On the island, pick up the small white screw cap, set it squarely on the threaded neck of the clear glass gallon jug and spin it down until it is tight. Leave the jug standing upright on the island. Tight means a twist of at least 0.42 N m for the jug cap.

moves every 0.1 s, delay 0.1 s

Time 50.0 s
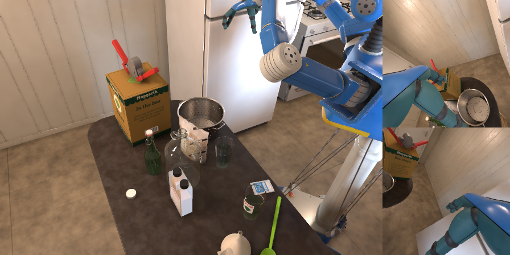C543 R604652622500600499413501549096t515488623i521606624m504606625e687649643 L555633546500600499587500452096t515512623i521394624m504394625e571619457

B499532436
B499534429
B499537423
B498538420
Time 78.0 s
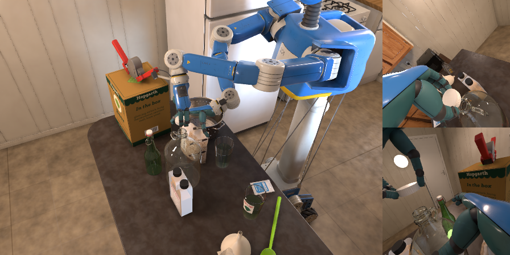C543 R503712476458552426413500549096t515464606i521630607m504630608e541662577 L497686464499600500470499595037t514483624i524431625m507432625e571639471

R500497501 L502499501
hold
hold
R501498501
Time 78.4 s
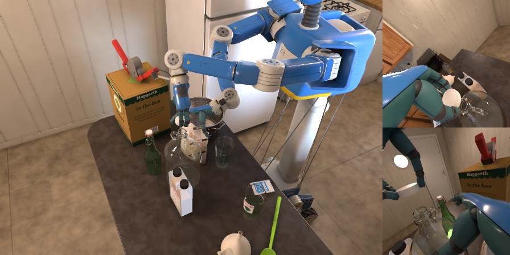C543 R503712476458552426413500549096t515464606i521630607m504630608e541662577 L497686464499600500470499595037t514483624i524431625m507432625e571639471

hold
hold
R500501499 L502502501
R499504497e505500492 L502508501e497500502
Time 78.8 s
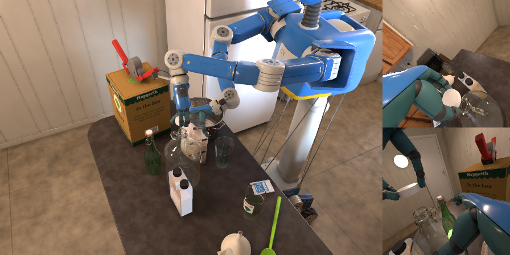C543 R502712476458552426413500549096t515464606i521630607m504630608e541662577 L497686464499600500470499595037t514483624i524431625m507432625e572640471

R497509493e508503488 L503515501499500499500e499500502
R495511489 L503519500e498503502
R493515486 L503520501
R492516485 L502517500t502493499m499503499
